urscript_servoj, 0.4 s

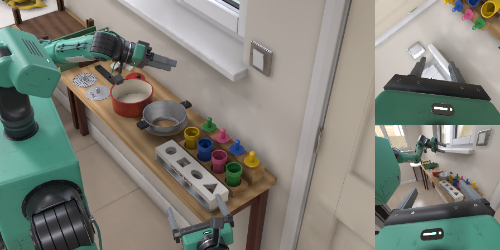R joints 6 30 29 132 -59 87 -39, 381 -261 289, 16 98 -7, 98 -15 9, 110. L joints 49 66 -27 141 52 -65 -90, 532 237 351, 86 -37 -34, 5 73 -68, 61. Torso joints 586. Camera 18 -1002 1238, 32 69 -64, 91 -42 0
servoj([0.1038, 0.5251, 0.5137, 2.2989, -1.0260, 1.5222, -0.6874]) # right
rq_move(0) # right
servoj([0.8637, 1.1473, -0.4717, 2.4594, 0.9027, -1.1281, -1.5677]) # left
rq_move(114) # left
set_torso([0.586])

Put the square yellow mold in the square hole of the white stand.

servoj([0.8792, 0.9969, -0.4905, 2.4389, 0.9065, -1.3807, -1.1192]) # left
